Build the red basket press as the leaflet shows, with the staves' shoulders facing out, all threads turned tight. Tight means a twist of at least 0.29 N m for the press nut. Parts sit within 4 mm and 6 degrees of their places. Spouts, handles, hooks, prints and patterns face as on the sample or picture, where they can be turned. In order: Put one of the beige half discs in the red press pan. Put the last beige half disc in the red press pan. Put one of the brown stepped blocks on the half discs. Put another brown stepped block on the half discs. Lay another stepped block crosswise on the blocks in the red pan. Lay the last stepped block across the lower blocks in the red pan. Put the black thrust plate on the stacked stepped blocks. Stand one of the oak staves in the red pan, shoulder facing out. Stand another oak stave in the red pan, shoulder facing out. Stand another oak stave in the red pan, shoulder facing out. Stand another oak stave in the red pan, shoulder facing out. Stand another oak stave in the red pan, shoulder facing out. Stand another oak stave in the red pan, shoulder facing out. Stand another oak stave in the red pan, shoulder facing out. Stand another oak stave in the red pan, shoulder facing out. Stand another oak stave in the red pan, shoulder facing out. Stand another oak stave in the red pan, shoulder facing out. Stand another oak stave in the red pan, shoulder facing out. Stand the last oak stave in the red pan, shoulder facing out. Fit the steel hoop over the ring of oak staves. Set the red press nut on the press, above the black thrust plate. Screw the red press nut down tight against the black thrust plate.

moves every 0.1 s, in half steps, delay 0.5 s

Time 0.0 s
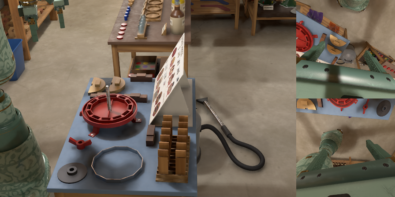C532 R380665641499600500523500403110e320602603 L388687728500600500478500597110e356630793

hold
B501498499
B504493497
R499500498 B509486494
L503500497 B514478491
B518471488
B521465486
B524460484
B526456482
B528453481
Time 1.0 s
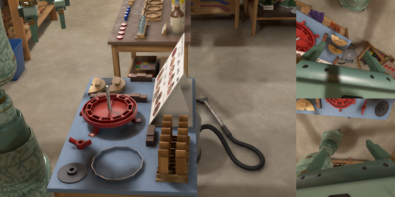C532 R382665637500600499522500402110e321602600 L391687724500600500479500598110e359630790

B529452480
B529451480
B528452480
B527453481
B526457482
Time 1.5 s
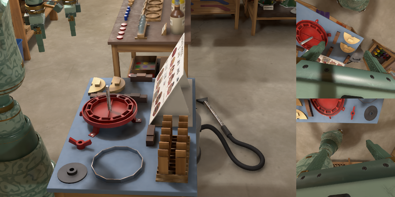C532 R394665615499600500516500401110e330602583 L408687701500600500484500599110e378630770

B524461484
B521466486
B517472489
B512479492
B508487494
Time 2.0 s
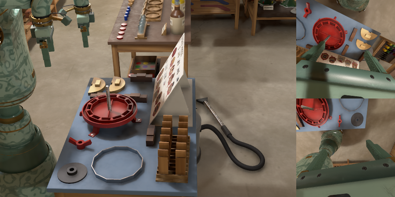C532 R406665585499600500509500400110e340602559 L426687671500600500491500600110e401630742

B504494497
hold
hold
hold
hold
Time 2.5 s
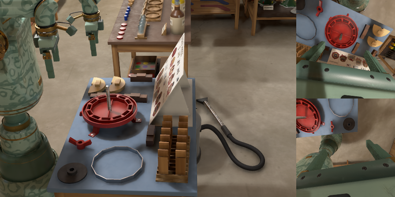C532 R413666567499600500505500400110e346602542 L436687652500600500496500600110e415630723

hold
hold
hold
E507501
E529503
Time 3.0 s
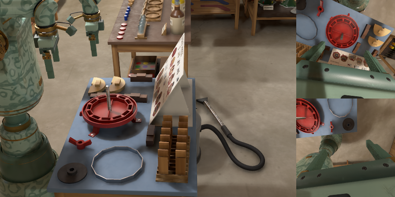C532 R413665567499600500504500400110e346602541 L437687651500600500496500600110e417630721

E560506
E585508
E592509
E575507
hold
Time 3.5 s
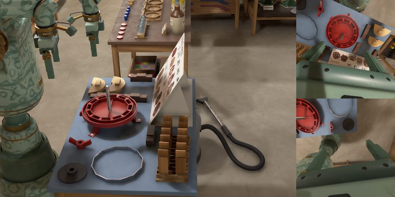C532 R413665567499600500504500400110e346602541 L437687651500600500496500600110e417630721

hold
hold
hold
hold
hold
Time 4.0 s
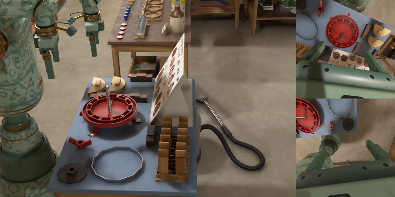C532 R413665567499600500504500400110e346602541 L437687651500600500496500600110e417630721

hold
R500504500 L500504500
R500516500e501512504 L500516500e500506500
R500532500e502532502 L500534500e502518500
R502546500e505550495 L500548502e506530499
R502552502e508558489 L502552500e508536501
R500550500e508560487 L500550500500500502500e508538501
R498544500e506560485 L498544500e508536501
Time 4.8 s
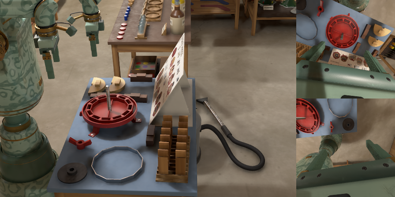C532 R413666567499600500504500400110e346602541 L437687651500600500496500600110e417630721

R498538500500500500500e505564483 L498536500500500500500e507532503
R496530501e505570479 L496530501e507528503
R496516501e502552486 Le502516502
hold
hold
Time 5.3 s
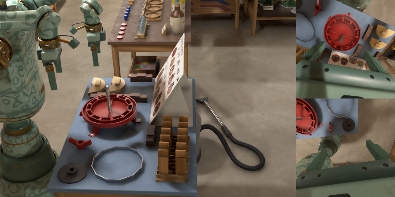C532 R413677567499600500504500400110e348614539 L437699651499600500496500600110e418638721

hold
hold
L503514520500500500460
L505530544500502500460
L510550575500504500471
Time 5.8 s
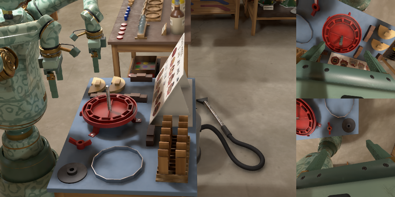C532 R413684567499600500505500400110e348627535 L437705651500600500496500600110e419643721

L516566597500506500500
L518574609500508500500
L516576611500510500500
L516574611500510500500
L516574611500510500500
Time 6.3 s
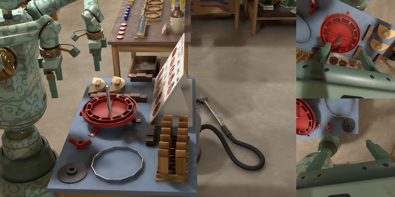C532 R413684567499600500505500400110e348627535 L437708655500600500496500600070e420644725

L518574611500510500500
L518576611502510500500
L518578609502508500500
L515580603502506500500
L513580591
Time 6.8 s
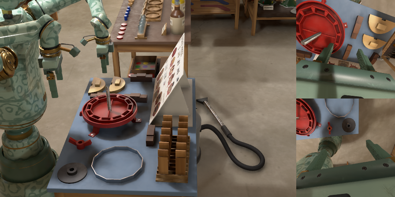C532 R413684567499600500505500400110e348627535 L442726682500600499504501600066e417654748

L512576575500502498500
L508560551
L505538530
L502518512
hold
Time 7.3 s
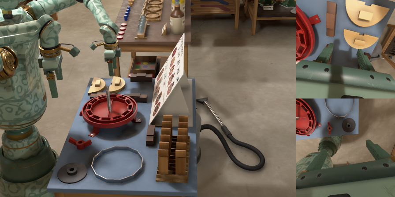C532 R413684567499600500505500400110e348627535 L447747710500600500512500599066e409665766

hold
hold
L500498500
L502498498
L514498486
